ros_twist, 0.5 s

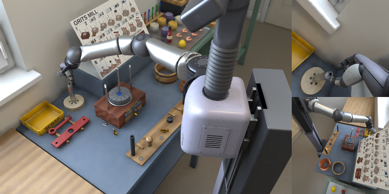R 644 -421 927, 0 -1 -100, 75 -66 1, 21, tips 13 16 105, 13 62 105, 5 37 62, -8 34 56. Base. Camera 172 581 1795, 8 -72 -69, -99 -10 -1

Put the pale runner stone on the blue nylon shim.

twist: {linear: {x: -0.002, y: 0.010, z: -0.025}, angular: {x: 0.00, y: 0.00, z: 0.00}}
gripper: {position: 0.021}
thumb: {thumb_x: 0.000, thumb_y: 0.000, thumb_z: 0.000}
index: {index_x: 0.000, index_y: 0.000, index_z: 0.000}
middle: {middle_x: 0.000, middle_y: 0.000, middle_z: 0.000}
ring: {ring_x: 0.000, ring_y: 0.000, ring_z: 0.000}
cmd_vel: {linear: {x: 0.000, y: 0.000}, angular: {z: 0.000}}
